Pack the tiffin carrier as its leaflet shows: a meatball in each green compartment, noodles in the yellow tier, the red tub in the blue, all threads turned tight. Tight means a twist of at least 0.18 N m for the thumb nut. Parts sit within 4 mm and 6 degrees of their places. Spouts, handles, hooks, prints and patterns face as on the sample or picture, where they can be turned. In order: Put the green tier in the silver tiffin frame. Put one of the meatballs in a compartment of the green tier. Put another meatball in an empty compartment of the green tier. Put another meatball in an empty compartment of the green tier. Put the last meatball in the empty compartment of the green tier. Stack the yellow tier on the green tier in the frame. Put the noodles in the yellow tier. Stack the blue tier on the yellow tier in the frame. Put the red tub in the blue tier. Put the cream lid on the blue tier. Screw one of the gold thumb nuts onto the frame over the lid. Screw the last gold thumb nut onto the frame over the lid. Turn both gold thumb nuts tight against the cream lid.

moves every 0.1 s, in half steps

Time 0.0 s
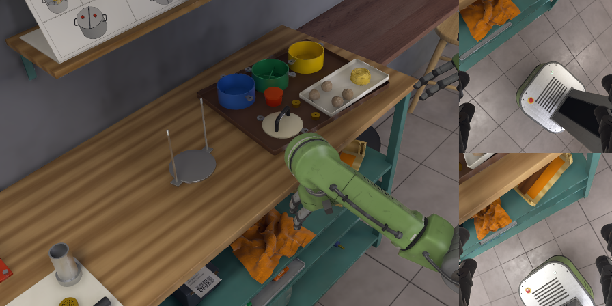C543 R627714536460589523589532532126t518426647i518574647m482574647r482426647e645693454 L540714439522590538596473508126t518574647i518426647m482426647r482574647e590685382

hold
B504501500
B513503500
R498500500 L498500500 B525506499
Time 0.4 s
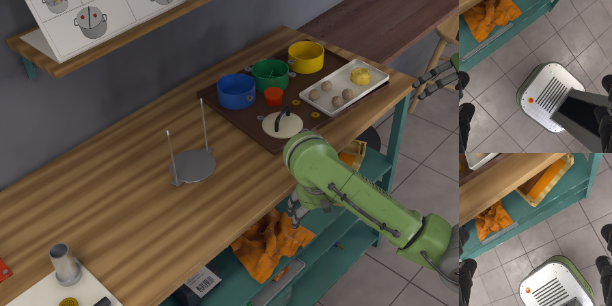C543 R625714537460589523589532532126t518426647i518574647m482574647r482426647e643693454 L539714440522590538596474508126t518574647i518426647m482426647r482574647e588685382

B537509499
B546512499
B552514499
B555514499
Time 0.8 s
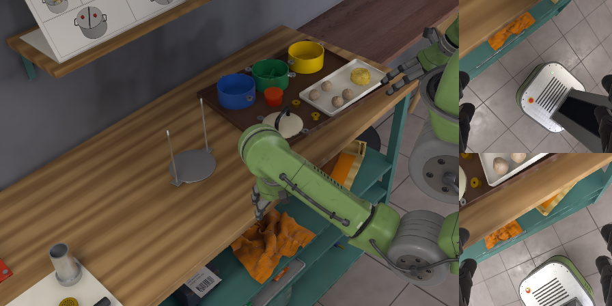C543 R604714544460589523589532532126t518426647i518574647m482574647r482426647e626694461 L518714448523590537596473507126t518574647i518426647m482426647r482574647e570685389

B555513499
B551512499
B543511499
B533509499
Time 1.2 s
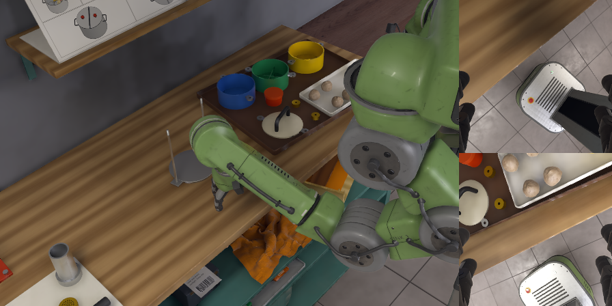C543 R584714552461589523590531531126t518426647i518574647m482574647r482426647e605693468 L497715455523590537596473507126t518574647i518426647m482426647r482574647e549685396

B522506500
B510502500
hold
hold
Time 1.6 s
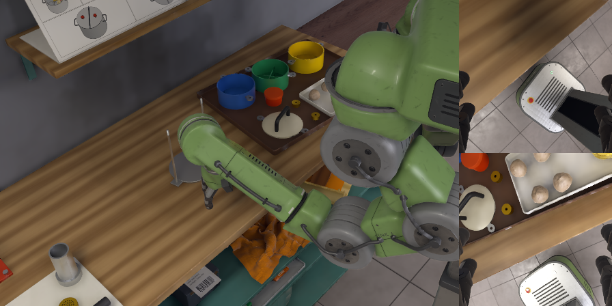C543 R581714552461589523590532531126t518426647i518574647m482574647r482426647e599693470 L494714456523590537596473507126t518574647i518426647m482426647r482574647e544685398

hold
hold
hold
hold
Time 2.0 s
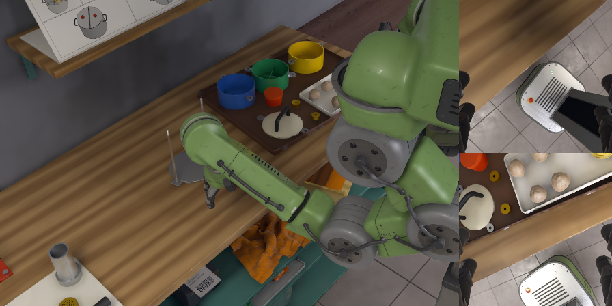C543 R581714553461589523590532531126t518426647i518574647m482574647r482426647e599693470 L494714456523590537596473507126t518574647i518426647m482426647r482574647e543685398

hold
hold
hold
R490500508498506496500t500505500i500495500m500495500r500505500 L496498500504504506500t500495500i500505500m500505500r500495500
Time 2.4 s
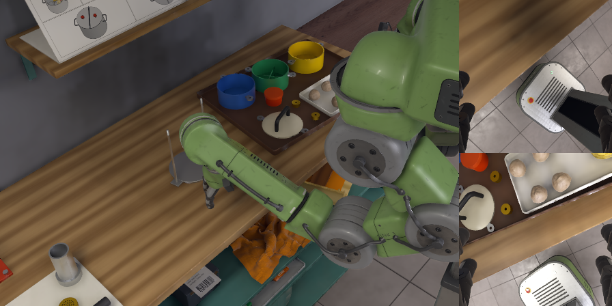C543 R581714553461589523590532531126t518426647i518574647m482574647r482426647e599693470 L494714456523590537596473507126t518574647i518426647m482426647r482574647e543685398

R473500519498514492500t500510500i500490500m500490500r500510500 L488496502506506514500t500489500i500511500m500511500r500489500
R457502535496524488500t500512500i500489500m500489500r500511500 L482496503507510520500t500488500i500512500m500512500r500488500
R445502544496532484500t500510500i500489500m500489500r500511500e502516554 L478494503509512524500t500490500i500511500m500511500r500489500e502508498
R435502550497538482500t500507500i500489500m500489500r500511500e499510536 L474494505509516528500t500493500i500511500m500511500r500489500e506516496
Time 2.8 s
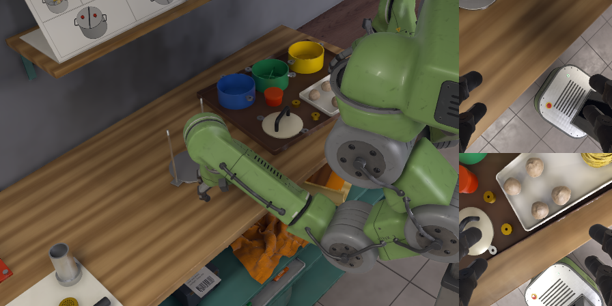C543 R571715561475593527597522512104t518440647i518560647m482560647r482440647e600696478 L489713457512590541599488498104t518560647i518440647m482440647r482560647e544687398

R430500554501542480500t500505500i500489500m500489500r500511500e495490526 L470492507511518534500t500495500i500511500m500511500r500489500e508522496
R428498556503542480500t500505500i500489500m500489500r500511500 L462490507511522540500t500495500i500511500m500511500r500489500
R428500556503542482500t500506500i500489500m500489500r500511500 L458490505509524544500t500494500i500511500m500511500r500489500
R426502556507542482500t500507500i500489500m500489500r500511500 L456490505509524548500t500493500i500511500m500511500r500489500
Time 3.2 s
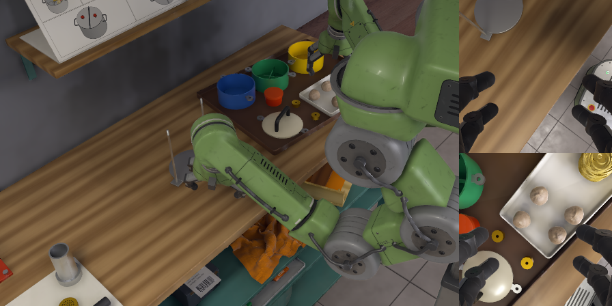C543 R559716571495595531598510485087t518446647i518549647m482549647r482451647e594691491 L482712459495588547597515483087t518554647i518452647m482452647r482548647e545691397

R428502556511542482500t500508500i500489500m500489500r500511500 L454488507507526548500t500492500i500511500m500511500r500489500
R428502556512542484500t500509500i500489500m500489500r500511500 L450486505503526550500t500491500i500512500m500512500r500488500
R430502554514542484500t500509500i500488500m500488500r500512500 L448486503501528550500t500491500i500512500m500512500r500488500
R430502554516540484500t500509500i500488500m500488500r500512500 L448486501497528550500t500491500i500512500m500512500r500488500
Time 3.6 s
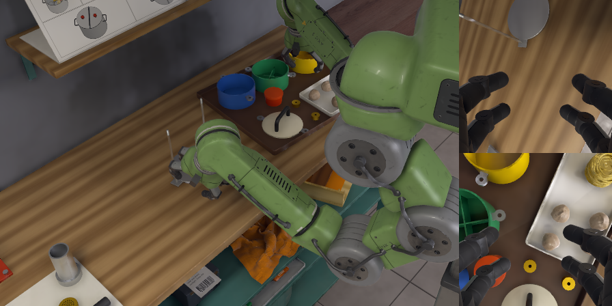C543 R542716585521590537588499452060t518457647i518534647m482534647r482466647e578687506 L469709460472580553577552463060t518542647i518467647m482467647r482533647e547695396

R430506556518540485500t500509500i500487500m500487500r500513500 L446482498495528552500t500491500i500505500m500505500r500495500
R434514552520538485500t500512500i500487500m500487500r500513500 L444478492491528552500t500488500i500506500m500506500r500494500
R443524544520534487500t500512499i500487499m500487499r500513499 L442474484486530554500t500488500
R465530529518526491500t500513499i500494499m500494499r500506499 L447470474482530554500t500496499i500509498m500509498r500491498
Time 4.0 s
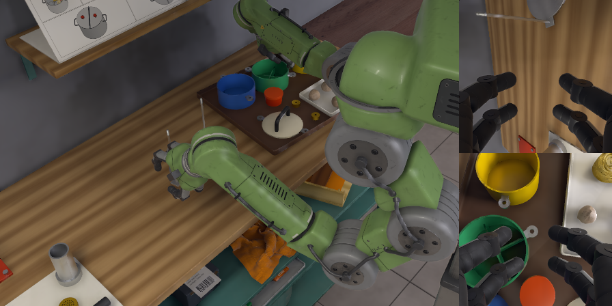C543 R529719595540583540573497432035t518469647i518521647m482521647r482479647e560680517 L458705459456571555548570447042t518531647i518473647m482473647r482527647e545699397

R486530514514516494500t500513500i500495500m500495500r500505500 L451464463476530553500t500487496i500522493m500522493r500478493
R500520504508508498500t500509500i500499500m500499500r500501500 L464460447471532551500t500496499i500504499m500504499r500496499
Rt500506498i500486496m500486496r500514496 L478456433467532551500t500499501i500494502m500494502r500506502
Rt500502500i500499500m500499500r500501500 L492456426463534549500
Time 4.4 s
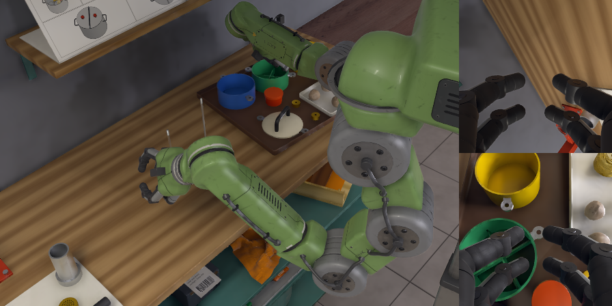C543 R527723597545579542568500426013t518482646i518512645m482512645r482488645e556680519 L448695447442562553500565424030t518525646i518479646m482479646r482521646e541707399

Rt500505499i500494498m500494498r500506498 L504458422457534547500t500502501
Rt500514495i500485493m500485493r500515493 L516462418451536543500i500497500m500497500r500503500
Rt500499501i500503501m500503501r500497501 L526464419447536536500
R502498498t500497502i500507503m500507503r500493503 L532466423445536530500
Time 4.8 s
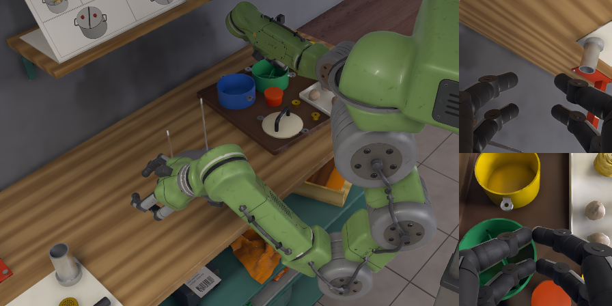C543 R528723597545579542568500427003t518488645i518507644m482508644r482492644e557680519 L452687430436561547463529412035t518526647i518474647m482474647r482526647e541708398

L534472429447534525500
Ri500506502 L530478445458526515500
Rm500502500r500498500 L521486463470518509500
L513494482
